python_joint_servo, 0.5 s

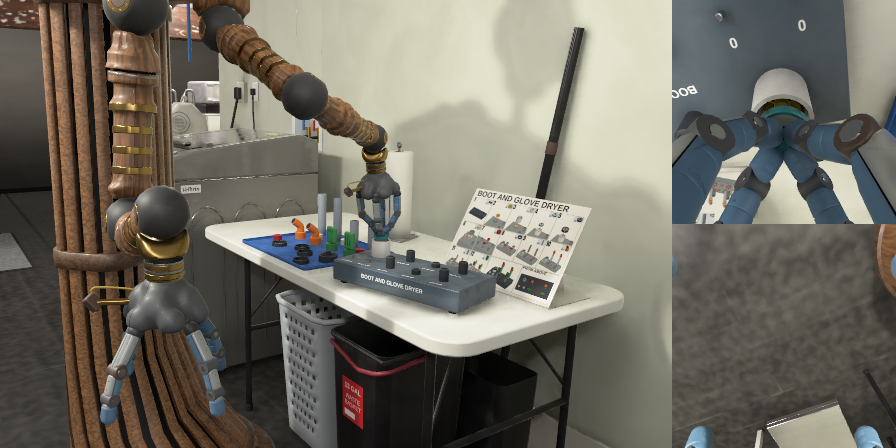R joints 5 -5 50 112 4 -109 -119, 301 -601 91, 0 0 -100, 42 91 0, 195, tips 0 -110 179, 109 0 179, 0 109 179, -109 0 179. L joints -48 69 118 117 -54 -67 -79, 532 383 157, 10 15 -98, -100 1 -9, 7, tips 0 13 179, 14 0 179, 0 -14 179, -13 0 178. Torso joints 493. Base. Camera 720 -1440 547, -17 96 -20, 98 18 2
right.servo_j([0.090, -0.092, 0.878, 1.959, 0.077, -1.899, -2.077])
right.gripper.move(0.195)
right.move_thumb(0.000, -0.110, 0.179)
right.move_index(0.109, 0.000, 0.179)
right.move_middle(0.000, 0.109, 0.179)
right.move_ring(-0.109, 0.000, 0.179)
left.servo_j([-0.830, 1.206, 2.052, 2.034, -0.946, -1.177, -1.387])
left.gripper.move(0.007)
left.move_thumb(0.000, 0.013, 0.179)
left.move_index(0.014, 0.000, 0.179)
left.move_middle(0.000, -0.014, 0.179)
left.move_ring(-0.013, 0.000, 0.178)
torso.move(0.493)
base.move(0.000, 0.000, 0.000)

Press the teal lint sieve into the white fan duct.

left.servo_j([-0.848, 1.192, 2.066, 2.027, -0.924, -1.150, -1.375])
left.gripper.move(0.000)
left.move_thumb(0.000, 0.008, 0.176)
left.move_index(0.007, 0.000, 0.175)
left.move_middle(0.000, -0.007, 0.175)
left.move_ring(-0.007, 0.000, 0.175)
